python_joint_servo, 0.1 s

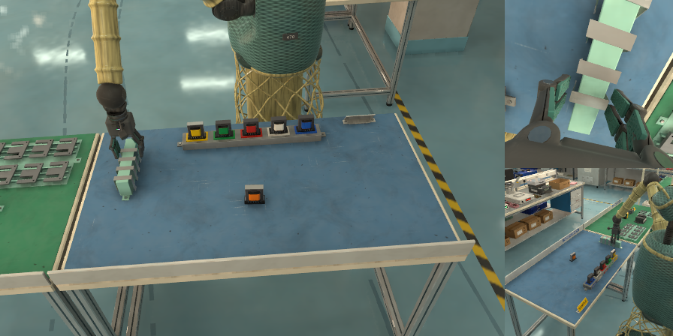R joints 153 40 -27 110 -37 -30 -6, 539 -642 63, 0 0 -100, -9 -100 0, 71. Torso joints 613. Base. Camera 1687 -350 1027, -71 8 -70, 15 99 -4
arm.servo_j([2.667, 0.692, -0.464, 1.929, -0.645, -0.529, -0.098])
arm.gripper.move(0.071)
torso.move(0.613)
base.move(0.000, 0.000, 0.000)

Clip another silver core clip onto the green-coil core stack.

arm.servo_j([2.666, 0.692, -0.463, 1.928, -0.645, -0.530, -0.098])
arm.gripper.move(0.039)
